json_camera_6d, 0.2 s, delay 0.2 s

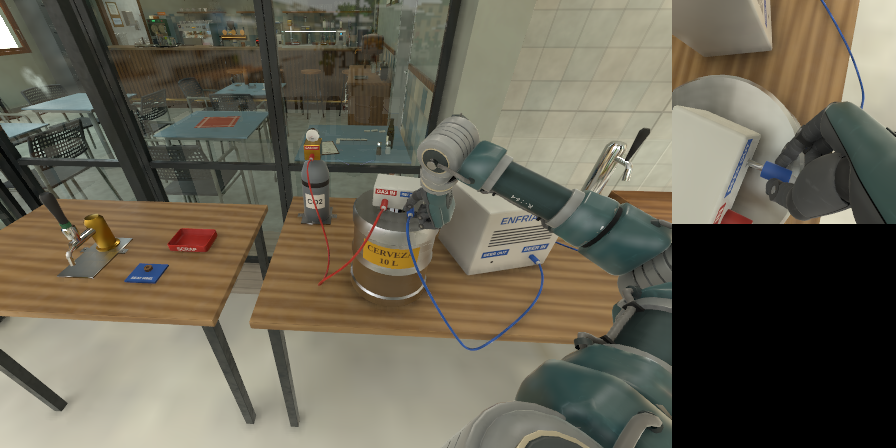R 173 -29 644, -45 21 87, 78 57 27, 3, tips 15 35 124, 16 60 125, 7 45 63, -10 43 55, -22 42 51. Base. Head -44 36. Camera 667, 0 -81 -58
{"arm": {"position": [0.173, -0.029, 0.644], "rotation": [0.440, -0.794, 0.420, 0.777, 0.571, 0.265], "gripper": 0.003, "thumb": [0.015, 0.035, 0.124], "index": [0.016, 0.060, 0.125], "middle": [0.007, 0.045, 0.063], "ring": [-0.010, 0.043, 0.055], "little": [-0.022, 0.042, 0.051]}, "base": [0.000, 0.000, 0.000], "head": [-0.770, 0.623]}

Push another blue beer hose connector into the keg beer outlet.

{"arm": {"position": [0.173, -0.031, 0.646], "rotation": [0.443, -0.796, 0.413, 0.776, 0.571, 0.268], "gripper": 0.000, "thumb": [0.022, 0.070, 0.106], "index": [0.023, 0.024, 0.105], "middle": [0.007, 0.045, 0.063], "ring": [-0.010, 0.044, 0.055], "little": [-0.022, 0.042, 0.051]}, "base": [0.000, 0.000, 0.000], "head": [-0.769, 0.623]}
